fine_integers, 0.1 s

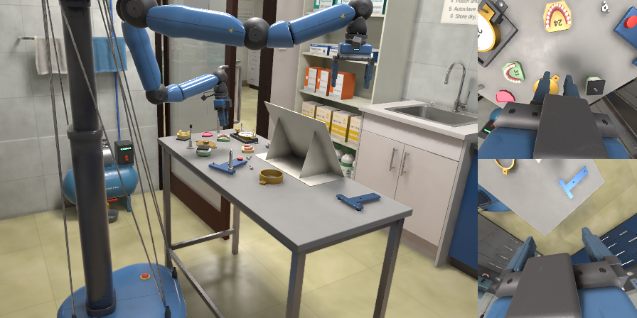R 707 -447 452, 0 0 -100, 94 -35 0, 94. L 507 290 135, 11 -9 -99, -60 -80 1, 29. Base. Camera -28 -1563 648, 30 89 -34, 95 -30 4
70726,-44719,45172,25798,17910,29,9400,50652,28993,13540,29218,-9766,2065,2949,0,0,0

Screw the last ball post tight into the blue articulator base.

70714,-44740,45170,25798,17910,24,9400,51943,35371,13400,30518,-5380,2602,2949,6,13,3
